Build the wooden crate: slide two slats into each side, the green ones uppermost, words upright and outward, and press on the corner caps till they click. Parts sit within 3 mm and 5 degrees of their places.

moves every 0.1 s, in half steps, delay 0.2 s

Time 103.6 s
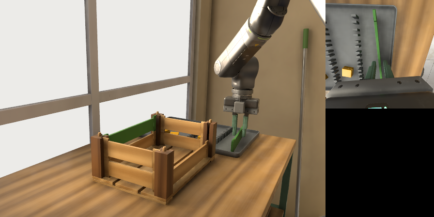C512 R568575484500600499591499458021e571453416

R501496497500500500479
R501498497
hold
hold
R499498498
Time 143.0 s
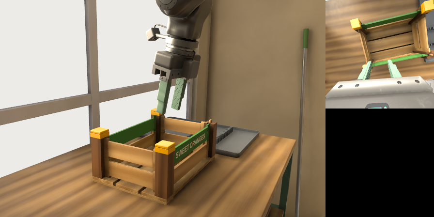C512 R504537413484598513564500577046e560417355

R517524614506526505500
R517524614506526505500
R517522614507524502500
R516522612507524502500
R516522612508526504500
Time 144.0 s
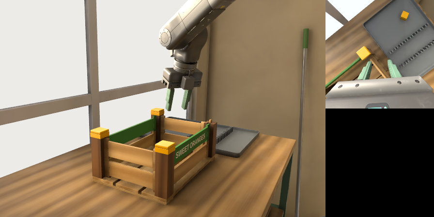C512 R512549475488595529592500539046e550437391

R516520612507526502500
R516520612506524500500
R518522612508524500500
R518522612509526501500
R517520608507526502500
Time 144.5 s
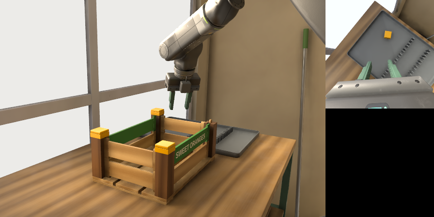C512 R517556506494593536599499517046e548456408

R515522602506522500500
R513526584506518500500
R511528562506514500500
R507524536504508501500
R502520514
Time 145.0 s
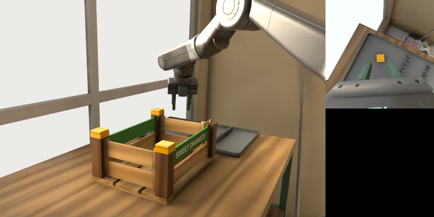C512 R521563531502591541600500497046e547481422

R501510502
hold
hold
hold
hold
R499498498
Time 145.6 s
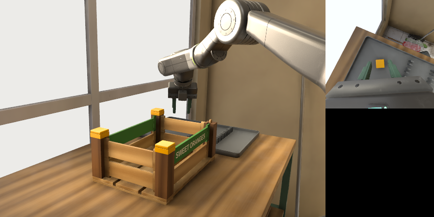C512 R520566532502591542600500496046e547485423

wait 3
R501512497
R501530497500502500500
R501550497
R501556497
R501546497
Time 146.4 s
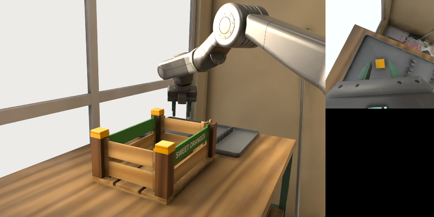C512 R520572532502591542600500496046e546489424

R501526497
R501510497
hold
hold
R501498497500500500460
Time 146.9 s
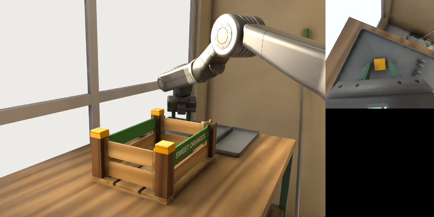C512 R520579532502591542600500495046e546493425

R501498497500500500460
R501498497500500500460
hold
hold
R502498499500500500469
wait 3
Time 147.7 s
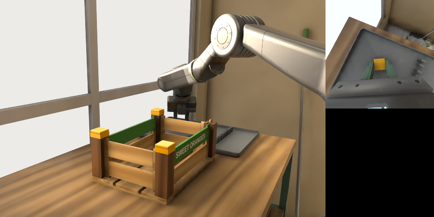C512 R521579532502591542600500496031e546493425

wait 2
R501484497
R501466497
R502440493
R504424484500502500500
R507414462501506502500
R512420438500510500500
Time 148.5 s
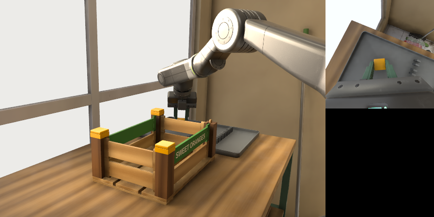C512 R521568531502591542600500495031e546484423

R516438416500514500500
R520460402500516500500
R521472393500518500500
R521476391499518498500
R521478393497518499500
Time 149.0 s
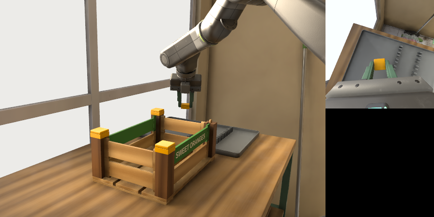C512 R524555512506590542599501484031e549456409

R521478393498518501500
R523478392500520500500
R521478391500518500500
R521478393497518499500
R521478393497518499500
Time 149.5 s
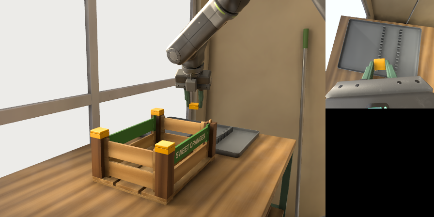C512 R530549483514590541595500467031e552437392

R521480397500518500500
R519482404500516500500
R517492419498514501500
R512504438498510501500
R507512462500506500500
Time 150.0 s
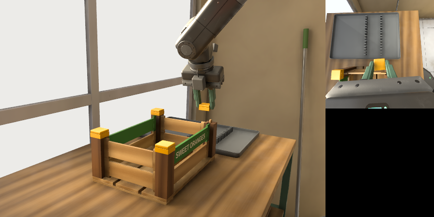C512 R535544456520591538588500453031e556426376

R503514482500504500500
R503510495
hold
hold
hold
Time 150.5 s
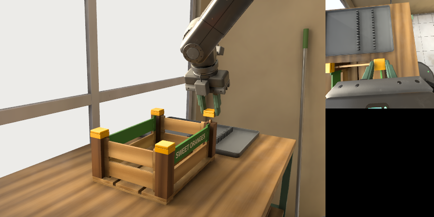C512 R536547449521591536586500449031e555426375

hold
hold
R502498499
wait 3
R504506499
R504514499
R503520497
R503524497499500498500
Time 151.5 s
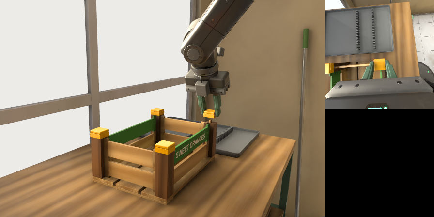C512 R536548449521591536586500450031e555426376

R502524499
R503522501
R505522503
R506526505
R506528505
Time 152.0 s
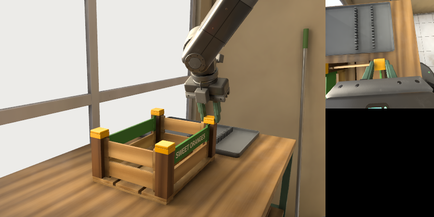C512 R536552449522590537586500450031e553428378

R506528505498500501500
hold
hold
R503518503
R503508501
R502500499
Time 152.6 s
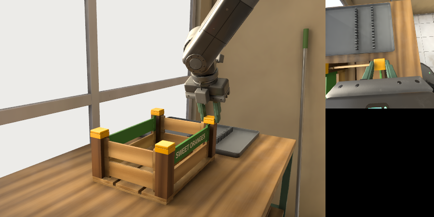C512 R536552449522590537586500450031e553428378

R502494499
hold
hold
hold
hold
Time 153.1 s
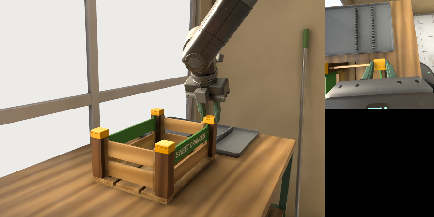C512 R536551449522590537586499450031e553428378

R503498497498500501515
R503500497
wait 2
R500498500
R500488500
R503474497
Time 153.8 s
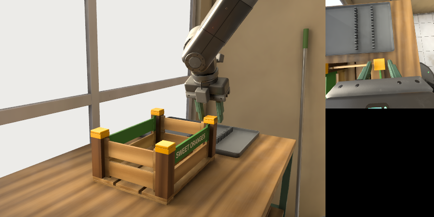C512 R536551449522591536586499450046e553428378

R505452490497500503500
R509436481493500504500
R517432461483500512500
R525438440472500517500
R531446430466500519500
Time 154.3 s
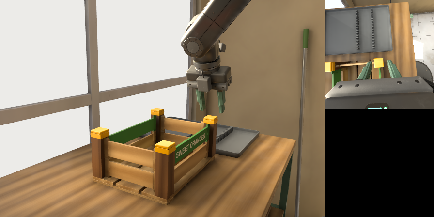C512 R538539445518594530587500450046e561421370

R529454430466500519500
R523464440472500517500
R519470452479500513500
R511480469483500507500
R507488481489500505500
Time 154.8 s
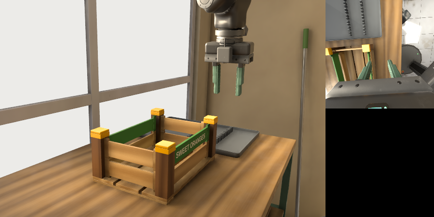C512 R544528430503600507587501450046e575413359

R503496491
hold
hold
hold
R502498499
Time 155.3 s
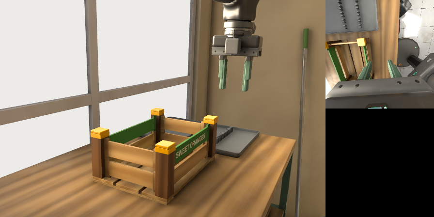C512 R545526427500600500587500450046e576413358

hold
hold
hold
hold
hold
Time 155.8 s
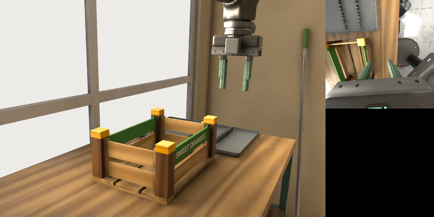C512 R545526427500600500587500450046e576413358

hold
hold
hold
hold
hold
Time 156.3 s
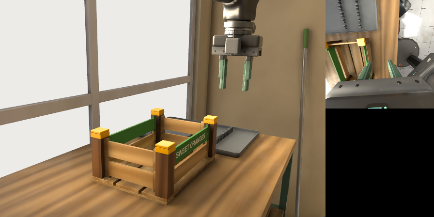C512 R545526427500600500587500450046e576413358

done
